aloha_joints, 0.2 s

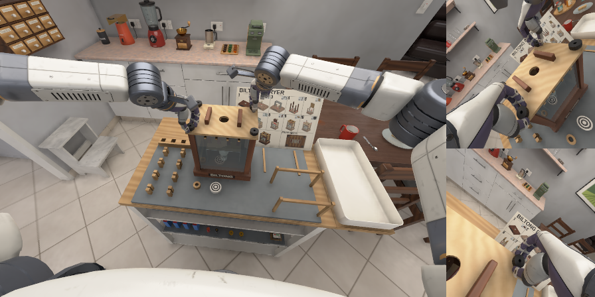R joints 95 22 -94 82 62 -70 65, 675 -51 310, 0 0 -100, 100 2 0, 19, tips 15 29 124, 24 64 125, 6 64 125, -10 41 58, -21 41 52. L joints 119 50 -121 118 71 -50 57, 538 166 310, -1 1 -100, -95 33 1, 20, tips 16 -29 124, 24 -64 125, 6 -64 125, -10 -40 58, -21 -41 52. Torso joints 865. Base. Head 6 50. Camera 127 9 693, 64 7 -76, 11 -99 0
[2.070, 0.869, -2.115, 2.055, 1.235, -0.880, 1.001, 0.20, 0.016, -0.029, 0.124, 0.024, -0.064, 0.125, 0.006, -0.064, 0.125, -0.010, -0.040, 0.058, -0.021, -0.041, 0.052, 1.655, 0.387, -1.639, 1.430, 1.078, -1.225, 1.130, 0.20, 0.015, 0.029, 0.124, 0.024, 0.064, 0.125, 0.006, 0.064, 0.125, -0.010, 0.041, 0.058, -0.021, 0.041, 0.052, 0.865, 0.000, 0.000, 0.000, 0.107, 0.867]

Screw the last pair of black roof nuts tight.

[2.029, 0.924, -2.084, 1.963, 1.552, -0.729, 0.364, 0.05, 0.015, -0.046, 0.119, 0.022, -0.056, 0.123, 0.005, -0.055, 0.121, -0.010, -0.041, 0.057, -0.021, -0.041, 0.051, 1.659, 0.282, -1.649, 1.354, 1.022, -1.451, 1.473, 0.05, 0.017, 0.049, 0.118, 0.022, 0.054, 0.122, 0.005, 0.055, 0.121, -0.011, 0.042, 0.057, -0.021, 0.041, 0.052, 0.865, 0.000, 0.000, 0.000, 0.108, 0.867]
